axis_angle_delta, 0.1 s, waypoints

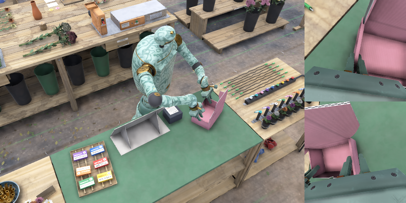R 535 -214 121, 40 18 -90, -3 -98 -21, 22. L 528 44 54, 49 -5 -87, -10 -100 0, 9. Base. Camera 856 -1459 1632, -35 59 -73, 87 50 -1

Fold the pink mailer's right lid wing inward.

right position: 0.8 -1.3 0.5; rotation: 0.73 0.52 -0.43 9.2; gripper: 1.8
left position: 0.1 0.1 0.0; gripper: 0.0
base: 0.0 0.0 0.0
